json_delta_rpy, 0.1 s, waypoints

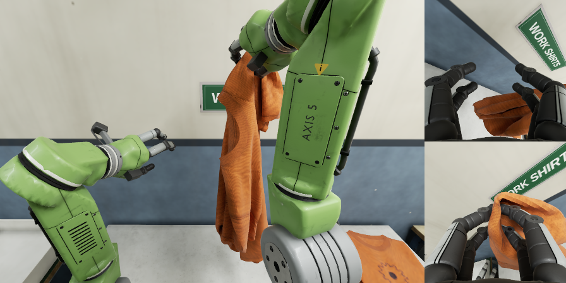R 580 -75 840, 95 16 -26, -3 -79 -61, 0, tips 19 -4 147, 18 11 147, -18 5 146, -18 -5 147. L 567 144 616, 88 -29 -37, 4 -73 68, 61, tips 18 39 147, 18 -39 146, -18 -39 146, -18 39 146. Base. Head 0 26. Camera 127 0 862, 90 0 -44, 0 -100 0

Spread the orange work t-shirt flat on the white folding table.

{"right": {"position": {"x": 0.0, "y": 2.0, "z": 2.0}, "rotation": {"roll": -2.5, "pitch": -0.4, "yaw": 1.0}, "thumb": {"thumb_x": -0.1, "thumb_y": 32.7, "thumb_z": -23.2}, "index": {"index_x": 0.0, "index_y": -46.4, "index_z": -34.4}, "middle": {"middle_x": 0.0, "middle_y": -42.8, "middle_z": -34.9}, "ring": {"ring_x": 0.0, "ring_y": 45.0, "ring_z": -37.0}}, "left": {"position": {"x": -20.0, "y": 0.0, "z": -20.0}, "rotation": {"roll": 5.0, "pitch": -0.8, "yaw": -3.5}, "grip": 0.56, "thumb": {"thumb_x": 0.0, "thumb_y": 4.4, "thumb_z": 0.0}, "index": {"index_x": 0.0, "index_y": -4.6, "index_z": 0.0}, "middle": {"middle_x": 0.0, "middle_y": -4.3, "middle_z": 0.0}, "ring": {"ring_x": 0.0, "ring_y": 4.5, "ring_z": 0.0}}, "base": {"forward": -0.2, "left": 0.1, "turn_left": 0.0}, "head": {"pan": 0.0, "tilt": 0.1}}
